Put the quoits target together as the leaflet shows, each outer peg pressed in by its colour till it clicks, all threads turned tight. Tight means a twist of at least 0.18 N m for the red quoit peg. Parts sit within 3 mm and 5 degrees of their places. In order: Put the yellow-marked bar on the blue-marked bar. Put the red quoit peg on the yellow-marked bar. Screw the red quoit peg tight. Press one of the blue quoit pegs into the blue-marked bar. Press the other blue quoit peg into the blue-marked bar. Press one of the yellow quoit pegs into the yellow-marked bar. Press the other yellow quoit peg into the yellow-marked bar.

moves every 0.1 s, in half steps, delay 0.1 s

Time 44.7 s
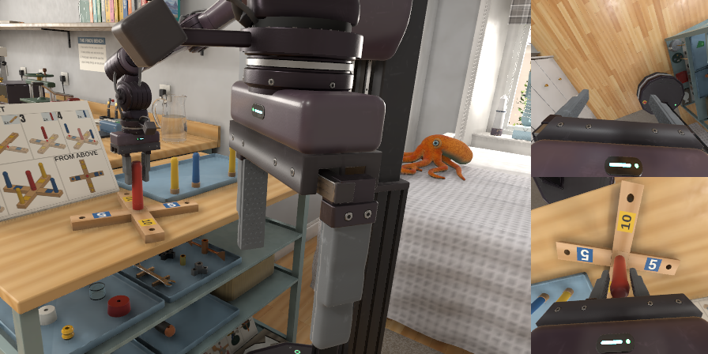C517 R424581493499600500445500416036e452485556 L509538311500600499460501592110e569434339

R502500502500396500500
R500498502500396500500
R502498502500396500500
R502498502500394500500
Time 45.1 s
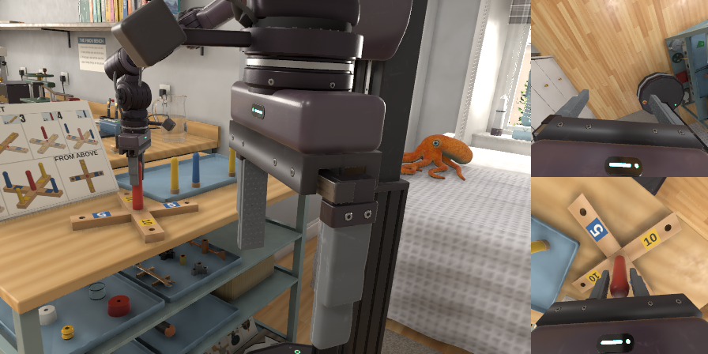C517 R424581493500600500521501402036e450483556 L509538311500600499460501592110e569434339

R502500502500394500500
R500500500498396500500
R502500502498396500500
R502498502500394500500
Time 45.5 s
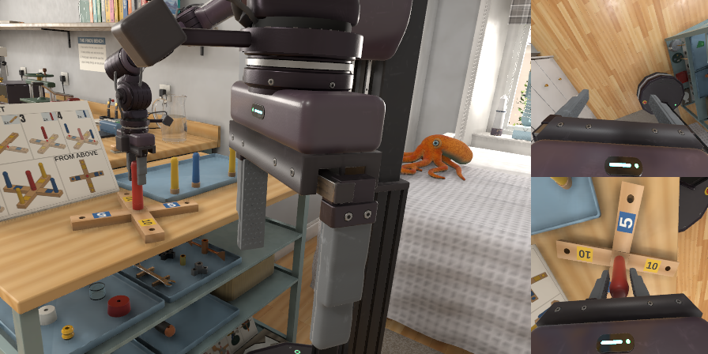C517 R424581493500600500585500447036e449481556 L509538311500600499460501592110e569434339

R502498502500402500500
R500498500500440500500
R502500502500480500500
hold
